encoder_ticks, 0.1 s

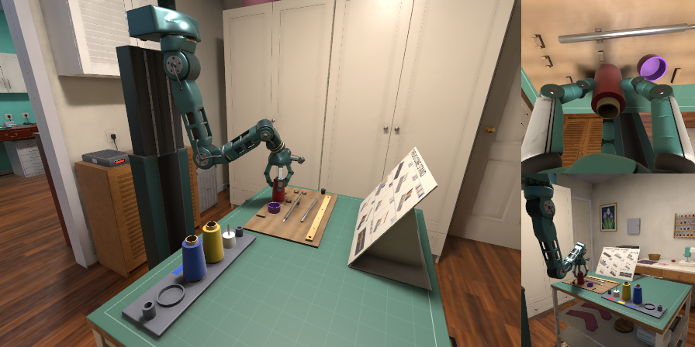R joints -19 6 117 26 -92 145, 406 166 83, 0 0 -100, -46 -89 0, 44, tips 0 -30 152, 26 15 152, -26 15 152. Torso joints 761. Base. Camera 838 -670 452, -50 80 -32, 85 53 0
1829,2121,3376,2347,1006,3696,44,0,-30,152,26,15,152,-26,15,152,761,0,0,2048

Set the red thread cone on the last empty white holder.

1831,2129,3390,2348,985,3704,29,0,-19,148,11,7,146,-11,7,146,761,0,0,2048
